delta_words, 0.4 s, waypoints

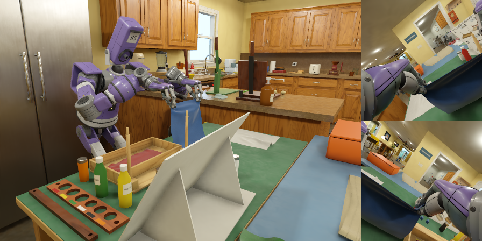R -36 218 1081, 37 88 -29, 69 -47 -55, 0, tips 13 40 125, 25 49 125, 6 51 126, -11 43 56. L 93 218 1247, 37 88 -28, -69 47 55, 0, tips 14 -40 126, 25 -48 125, 7 -49 126, -10 -43 56. Base. Camera 424, 0 26 97, 100 -1 0

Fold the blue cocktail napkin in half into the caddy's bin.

R left 12 up 78 near 16 tipnear 2 tipright 3t503515495i497493497m499493497r500500500 L left 12 up 78 near 17 tipnear 2 tipright 2t502482494i497506498m499508496r500501500 B500500500
